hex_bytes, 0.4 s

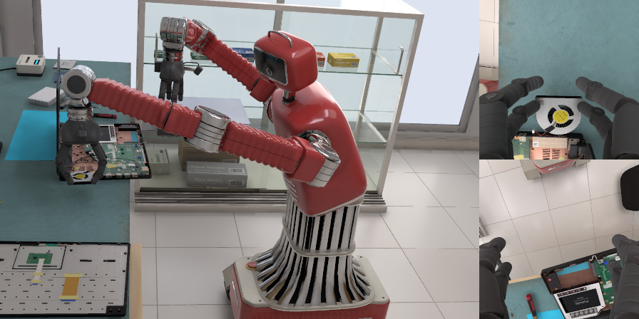R -140 720 1752, 1 100 0, -7 0 -100, 126, tips 18 -74 147, 18 74 147, -18 73 147, -18 -74 147. L -314 759 1332, 5 98 -17, -97 1 -25, 39, tips 18 28 147, 18 -27 146, -18 -33 147, -18 33 148. Camera 831, 4 45 89, 100 -10 0

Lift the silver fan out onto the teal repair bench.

80080080080080080000080080080080080080080080080080080080098A8709A77F282C7FAB02800800800800800800800800800800800800
